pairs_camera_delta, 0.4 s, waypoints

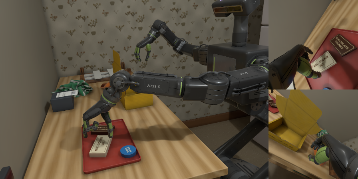R 55 -188 1286, 0 95 30, -97 7 -24, 26, tips 15 26 124, 21 68 126, 4 67 125, -12 68 122, -27 70 109. L -132 163 752, 7 98 21, 99 -4 -14, 53, tips 15 -1 125, 15 -93 126, 6 -43 74, -10 -40 66, -21 -39 59. Base. Camera 456, -8 -94 -33

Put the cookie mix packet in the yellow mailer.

R: position x=+1 y=+0 z=+0 rotation rx=+0.0 ry=+0.0 rz=+0.1 grip=-1 index index_x=+0 index_y=+0 index_z=-1 middle middle_x=+0 middle_y=+0 middle_z=+0 ring ring_x=+0 ring_y=-1 ring_z=+0 little little_x=+0 little_y=+0 little_z=+0 | L: position x=+3 y=+49 z=+18 rotation rx=-1.1 ry=-0.7 rz=+0.5 thumb thumb_x=+0 thumb_y=+0 thumb_z=+0 index index_x=+0 index_y=+0 index_z=+0 middle middle_x=+0 middle_y=+0 middle_z=+1 ring ring_x=+0 ring_y=+0 ring_z=+0 little little_x=+1 little_y=+0 little_z=+0 | base forward=+0 left=+0 turn_left=+0.0
